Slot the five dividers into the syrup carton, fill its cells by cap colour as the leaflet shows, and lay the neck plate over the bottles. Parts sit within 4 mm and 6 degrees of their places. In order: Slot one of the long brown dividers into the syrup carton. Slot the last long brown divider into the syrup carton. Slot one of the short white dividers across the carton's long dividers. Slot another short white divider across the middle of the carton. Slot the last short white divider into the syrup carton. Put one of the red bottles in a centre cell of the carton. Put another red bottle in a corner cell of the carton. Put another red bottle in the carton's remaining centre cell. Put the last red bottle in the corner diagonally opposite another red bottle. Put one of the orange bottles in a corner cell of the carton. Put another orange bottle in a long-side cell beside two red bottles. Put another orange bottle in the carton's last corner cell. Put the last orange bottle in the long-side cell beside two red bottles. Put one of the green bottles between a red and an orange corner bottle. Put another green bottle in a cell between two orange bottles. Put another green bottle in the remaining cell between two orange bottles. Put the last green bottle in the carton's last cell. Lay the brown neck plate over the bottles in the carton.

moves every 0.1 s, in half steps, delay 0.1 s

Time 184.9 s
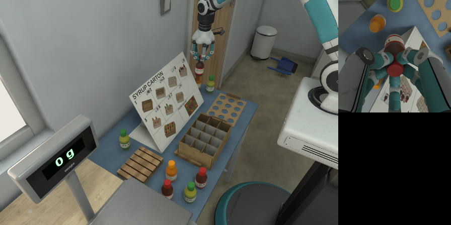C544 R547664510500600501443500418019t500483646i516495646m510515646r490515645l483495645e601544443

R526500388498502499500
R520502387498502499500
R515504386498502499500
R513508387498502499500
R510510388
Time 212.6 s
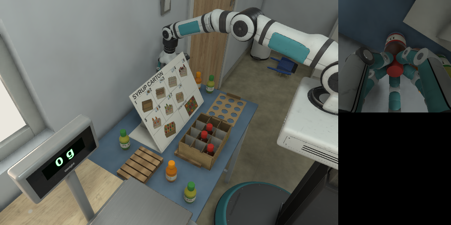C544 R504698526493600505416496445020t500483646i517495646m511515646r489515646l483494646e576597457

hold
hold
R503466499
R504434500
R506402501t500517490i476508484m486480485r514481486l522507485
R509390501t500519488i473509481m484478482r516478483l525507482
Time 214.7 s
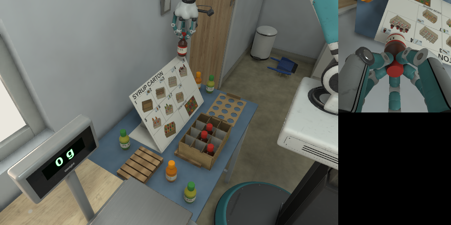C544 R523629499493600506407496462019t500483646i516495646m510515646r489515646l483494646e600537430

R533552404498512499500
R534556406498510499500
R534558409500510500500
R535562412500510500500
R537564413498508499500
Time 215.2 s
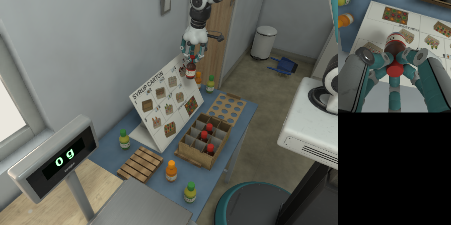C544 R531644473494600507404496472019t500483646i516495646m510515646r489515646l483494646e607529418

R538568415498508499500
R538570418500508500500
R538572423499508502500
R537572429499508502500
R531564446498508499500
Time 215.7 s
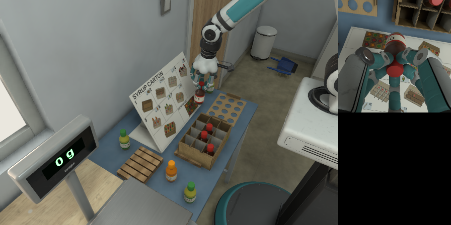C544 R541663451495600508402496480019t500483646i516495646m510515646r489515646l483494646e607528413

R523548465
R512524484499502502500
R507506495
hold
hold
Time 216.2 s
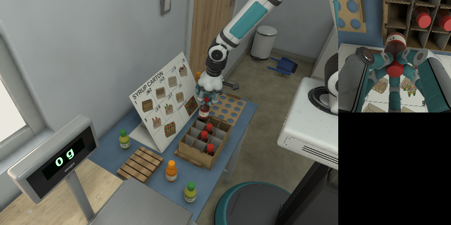C544 R546674443495600507401496484019t500483646i516495646m510515646r489515646l483494646e603529412

hold
hold
R502498501
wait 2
R502506504497500498500
R502514504495500497500
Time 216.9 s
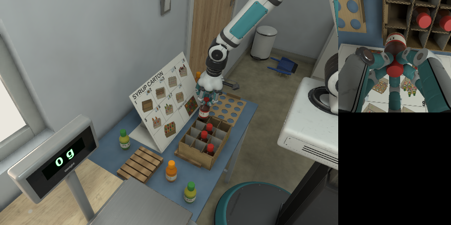C544 R546674443495600507401496484019t500483646i516495646m510515646r489515646l483494646e603529413

R501520503
R503526499
R504542500i470511477m482475479r519476479l529508478
R504556500
R502564501
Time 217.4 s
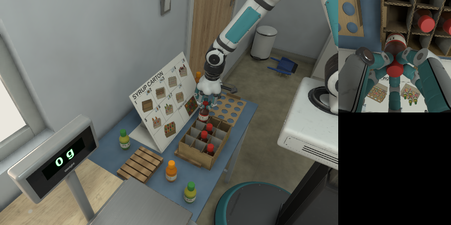C544 R546682443496600505401497484019t500483646i516495646m510515646r489515646l483494645e597533416

R502562501
R503550499
R504534500t500517490i476508484m486480485r515481486l523506485
R504514500t500506497i491503496m495493496r505493496l508502496
Rt500499500i501500500m500501500r500500501l499500500
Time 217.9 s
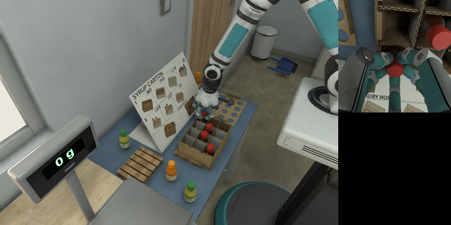C544 R546697443497600505401497484020t500483646i517495646m511515646r489515646l483494645e587542421

Rr500501500
R503500499m500500499r500500499
Rt500500499i500500499m500500499r500500499l500500499
Rt500498499i501500499m501501499r499501499l499499499
Ri502499499
Rm501501500
Ri501500500
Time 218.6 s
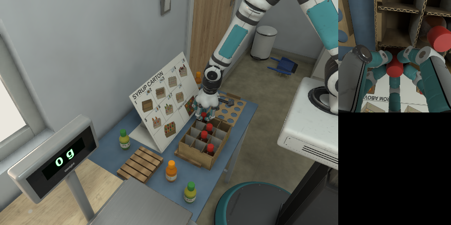C544 R546697443496600505401497484026t500480645i520494646m512518646r487518646l480493645e587542421

Rm500500501
Rr501499500
hold
R502494501
R502476501
R503456502500502500500l501501500
R503446511500504500500
R504450525498506499500t500498501i502499501m501501500r499502501l498500501
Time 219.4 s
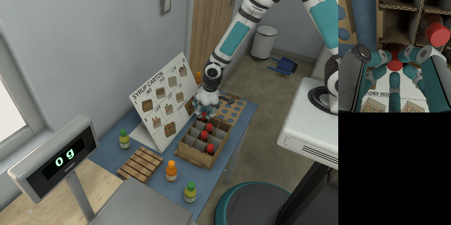C544 R545693443496600505401497484026t500479645i520494646m513518647r488517646l480493645e590539420

R507462555498514499500t500497501r498502501l497499501
R512476583498522499500m502502500
R516486600497524501500m501501500l498499501
R519494606497524501500i501499500r499501500
R523498608498526499500t500499500
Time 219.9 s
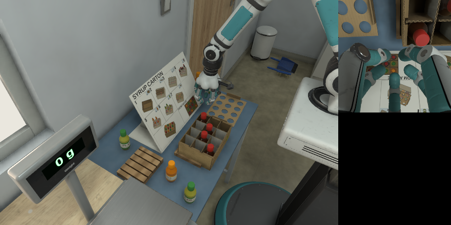C544 R547684459497600504400497499031t500477646i522493647m514519647r486519647l478493646e596537425

R524500606498524499500
R522500605498524499500
R518502605498522499500
R514504608498522499500
R511506608500522500500
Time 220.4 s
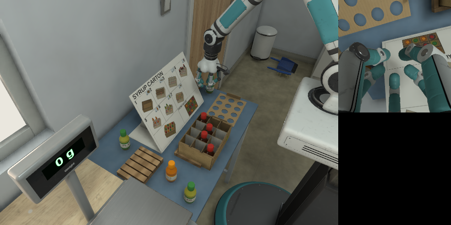C544 R552684488499600501402498521032t500476646i523492647m514519647r486519647l478492647e598543439

R505508607501520498500
R500512604501518498500
R492518602500518500500
R484520595500518500500
R482520575500514500500
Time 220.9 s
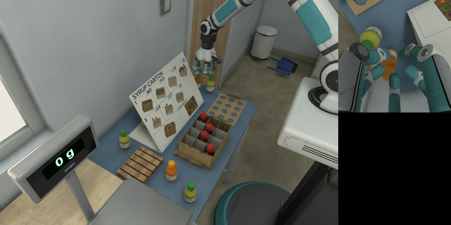C544 R552688516500600500408500538032t500476646i523492647m514519647r486519647l478492647e597557454

R482516550500510500500
R491508523
R499500506
hold
hold
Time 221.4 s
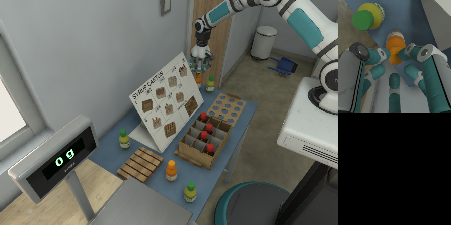C544 R548691529500600499411501546032t500476646i523492647m514519647r486519647l478492647e595568461

hold
hold
R499498497
hold
R499498497
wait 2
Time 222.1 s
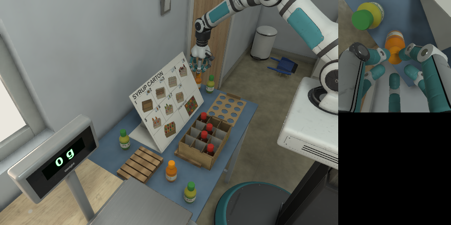C544 R548691528500600500411500545032t500476646i523492647m514519647r486519647l478492647e595568461

hold
R503510495
R504524493503500499500
R503532495
R501528498
R501516498
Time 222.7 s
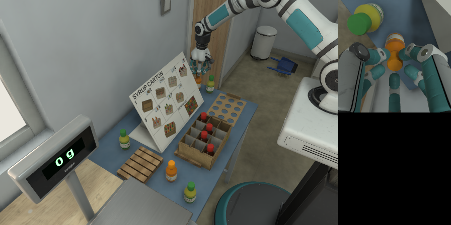C544 R548696528501600501411500545032t500476646i523492647m514519647r486519647l478492647e594570461

hold
hold
Rt500501500i498501500m499499500r501499500l502501500
Rt500504500i495502500m497496500r503496500l505502500
hold
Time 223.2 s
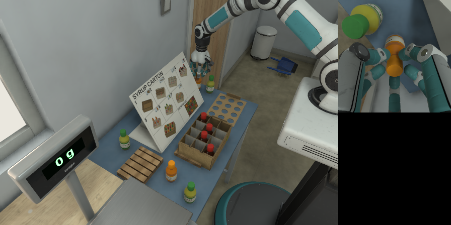C544 R548698528501600501411500545031t500476646i522493647m514519647r486519647l478493647e593571462

Rt500504500i495502500m497496500r503496500l505502500
Rt500504501i494502500m497496500r501499500l501500500
Rt500504500i499500499m500500499
Rt500501500i497501499m499498499r502498499l503501499
Rt500508495i486505492m491488492r509487492l515505492
Rt500516490i475508484m484478484r516478484l526509484
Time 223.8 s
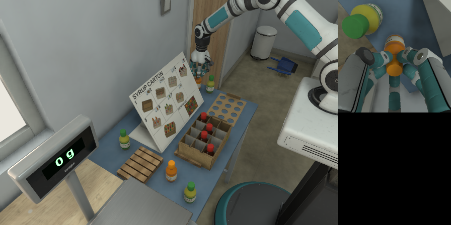C544 R548698528501600501411500545024t500481647i518494647m512516647r488517647l481494647e593571462

Rt500522485i468511476m480472476r520472476l533511476
Rt500521486m481473477r520473477l532511476
hold
Rt500520487l531512477
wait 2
R502484497500502500500
R503468490500506500500
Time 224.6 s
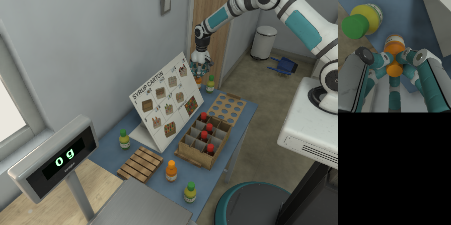C544 R548698528500600501411500545020t500483645i516495647m511514646r489515646l483494647e593571462

R508452470499514502500
R515442446499522502500
R523440425500526500500
R525446413500528500500
R525454406498526499500
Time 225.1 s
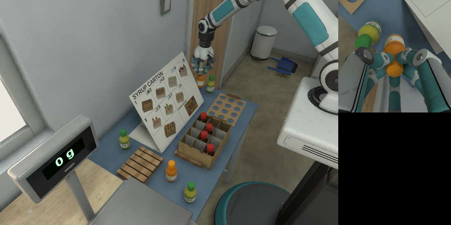C544 R551687517500600501419500558020t500483645i516495647m511514646r489515646l483494647e597557454

R527460402498524499500
R526466399498524499500
R526470399498524499500
R524476398498520499500
R525480397500520500500
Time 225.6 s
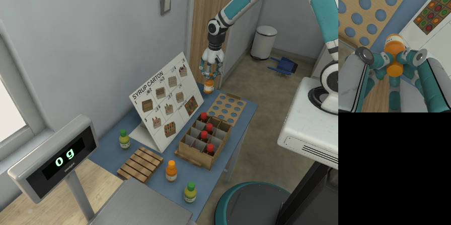C544 R558677492500600501434500575020t500483645i516495646m511514646r489515646l483494647e603540438

R524482396500520500500m480474478r519473477l530513477
R521486396497518501500
R519490395497516501500
R517492394498516499500
R516494393498516499500
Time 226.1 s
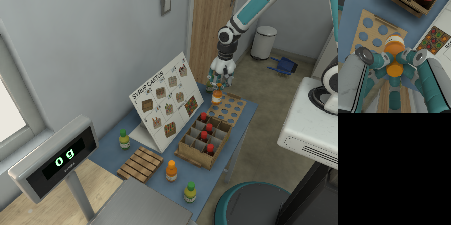C544 R564673464500600501448500586020t500483645i516495646m510515646r489515646l483494647e610529422

R515498395500514500500
R511502398499514502500
R508504403497512501500
R506502422497510501500
R505502447497508501500
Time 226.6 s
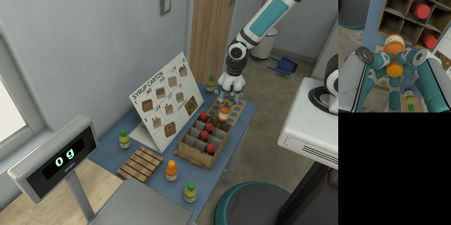C544 R567673436500600501460499592020t500483645i516495646m510515646r489515647l483494647e614525409

R502500476
R501500494
R501498503500500500500
hold
R502498501
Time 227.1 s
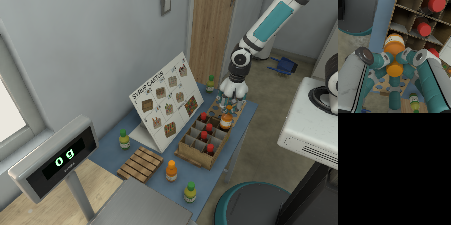C544 R567674429500600500464500593020t500483645i516495646m510515646r489515647l483494647e615524407

hold
R500508500
R500518500502500501500
R503524499
R503528499502500501500i470511477m480475477l530514476
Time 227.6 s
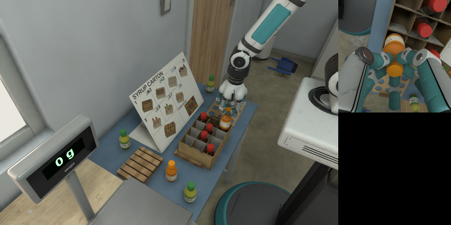C544 R567677429500600501464499593020t500483645i516495646m510515646r489515647l483494647e612525408

R502542501
R502558501
R502564501
R503558499
R504544500
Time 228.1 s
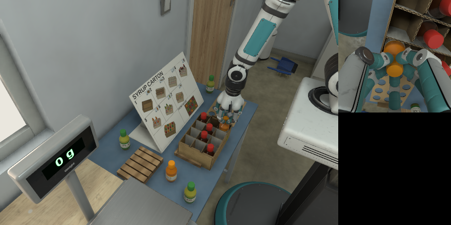C544 R567691429500600502464499593020t500483645i516495646m510515646r489515647l483495647e599531413

R504530500t500515491i477509484m484480484r515478484l524510484
R503514502t500505498i491503496m494493496r505492496l509504496
R502502501t500499500i500499500m500500501r500501500l499500500
Rm500501500
Rt500500499i500500499m500500499r500500499
